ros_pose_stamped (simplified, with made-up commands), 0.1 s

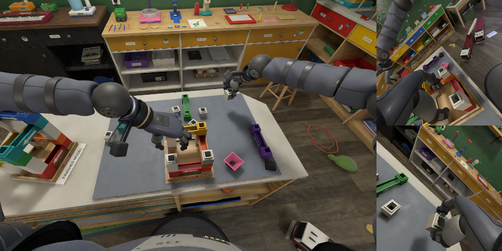R 685 -150 131, 0 0 -100, 94 33 0, 30, tips 15 23 124, 25 67 125, 7 69 125, -11 43 56, -22 42 51. L 355 70 192, 3 -1 -100, -17 99 -1, 48, tips 15 -15 124, 24 -78 125, 6 -78 125, -10 -41 62, -22 -40 57. Base. Head 4 53. Camera 123 5 609, 60 4 -80, 7 -100 0
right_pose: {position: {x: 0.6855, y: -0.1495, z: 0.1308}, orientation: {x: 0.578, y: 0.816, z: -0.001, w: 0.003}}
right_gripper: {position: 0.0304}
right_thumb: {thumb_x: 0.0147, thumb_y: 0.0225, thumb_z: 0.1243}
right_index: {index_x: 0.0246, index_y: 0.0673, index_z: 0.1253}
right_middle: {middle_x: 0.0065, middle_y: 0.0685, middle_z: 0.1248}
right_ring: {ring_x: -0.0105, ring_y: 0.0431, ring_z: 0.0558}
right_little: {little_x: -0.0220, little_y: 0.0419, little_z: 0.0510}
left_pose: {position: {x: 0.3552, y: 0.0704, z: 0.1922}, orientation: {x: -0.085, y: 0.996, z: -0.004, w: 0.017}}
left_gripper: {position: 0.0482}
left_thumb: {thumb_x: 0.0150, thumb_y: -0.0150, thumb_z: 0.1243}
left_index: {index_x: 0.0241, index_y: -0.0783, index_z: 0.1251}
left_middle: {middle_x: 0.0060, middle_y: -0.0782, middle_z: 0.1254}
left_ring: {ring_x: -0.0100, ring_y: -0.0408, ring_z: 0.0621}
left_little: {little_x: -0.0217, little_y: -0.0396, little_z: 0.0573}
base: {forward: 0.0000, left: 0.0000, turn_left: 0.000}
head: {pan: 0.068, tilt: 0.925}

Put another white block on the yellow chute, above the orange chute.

right_pose: {position: {x: 0.6394, y: -0.1198, z: 0.1492}, orientation: {x: 0.598, y: 0.802, z: -0.003, w: 0.000}}
right_gripper: {position: 0.0155}
right_thumb: {thumb_x: 0.0173, thumb_y: 0.0469, thumb_z: 0.1170}
right_index: {index_x: 0.0226, index_y: 0.0538, index_z: 0.1214}
right_middle: {middle_x: 0.0059, middle_y: 0.0576, middle_z: 0.1208}
right_ring: {ring_x: -0.0103, ring_y: 0.0427, ring_z: 0.0558}
right_little: {little_x: -0.0213, little_y: 0.0411, little_z: 0.0509}
left_pose: {position: {x: 0.4111, y: 0.0679, z: 0.1958}, orientation: {x: -0.085, y: 0.996, z: 0.000, w: 0.041}}
left_gripper: {position: 0.0487}
left_thumb: {thumb_x: 0.0151, thumb_y: -0.0151, thumb_z: 0.1244}
left_index: {index_x: 0.0240, index_y: -0.0784, index_z: 0.1251}
left_middle: {middle_x: 0.0060, middle_y: -0.0781, middle_z: 0.1254}
left_ring: {ring_x: -0.0100, ring_y: -0.0408, ring_z: 0.0640}
left_little: {little_x: -0.0214, little_y: -0.0393, little_z: 0.0585}
head: {pan: 0.065, tilt: 0.925}
